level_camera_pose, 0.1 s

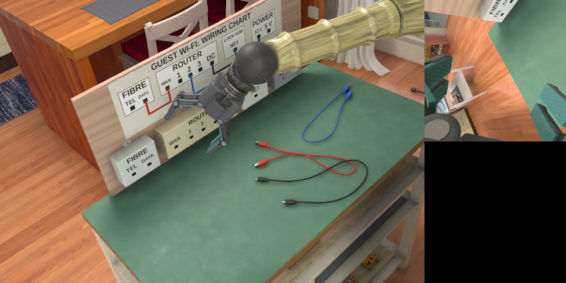R -139 646 803, -71 71 1, 67 68 -28, 112. Camera 970, -9 64 76, 99 13 0
R465662451429571501567568472112

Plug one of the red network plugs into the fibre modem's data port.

R463662461419558503553577464112
